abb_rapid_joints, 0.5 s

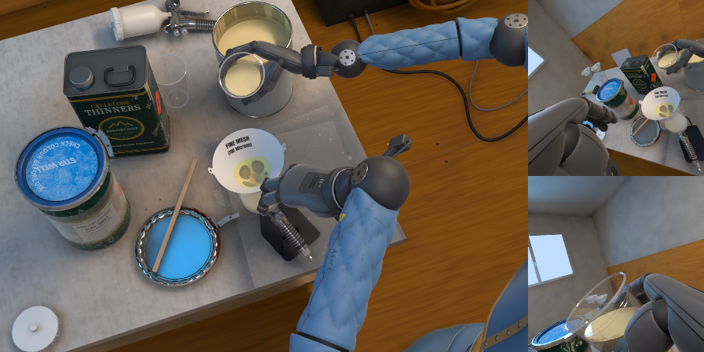R joints 72 35 -82 65 136 6 -4, 755 -173 346, 48 76 -44, 87 -33 38, 50, tips 16 11 123, 26 77 124, 6 76 125, -15 79 121. L joints 110 26 -80 108 74 -97 79, 484 63 500, 0 0 -100, -100 0 0, 96, tips 17 13 122, 29 -106 123, 6 -107 125, -18 -107 121. Torso joints 447. Camera 286 466 1482, 26 -38 -89, -89 -45 -6
T_ROB_R: MoveAbsJ [72.5,35.2,-81.7,64.8,136.3,6.0,-3.6], vmax, fine, tool0;
T_ROB_R: g_MoveTo 49.6;
T_ROB_R: Set_thumb [16.5,10.5,123.1];
T_ROB_R: Set_index [26.3,76.9,124.0];
T_ROB_R: Set_middle [5.6,76.4,124.6];
T_ROB_R: Set_ring [-15.4,78.7,120.9];
T_ROB_L: MoveAbsJ [109.8,26.1,-79.7,107.9,73.5,-96.6,79.3], vmax, fine, tool0;
T_ROB_L: g_MoveTo 96.0;
T_ROB_L: Set_thumb [16.9,12.6,122.0];
T_ROB_L: Set_index [29.1,-106.0,123.5];
T_ROB_L: Set_middle [5.6,-106.9,124.6];
T_ROB_L: Set_ring [-18.0,-107.0,121.0];
Set_torso [446.6];

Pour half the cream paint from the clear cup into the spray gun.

T_ROB_R: MoveAbsJ [72.7,35.3,-82.0,64.9,136.5,6.1,-3.6], vmax, fine, tool0;
T_ROB_R: g_MoveTo 34.7;
T_ROB_R: Set_thumb [17.7,29.3,121.4];
T_ROB_R: Set_index [25.3,65.5,122.2];
T_ROB_R: Set_middle [5.6,66.7,122.4];
T_ROB_R: Set_ring [-15.4,76.2,120.7];
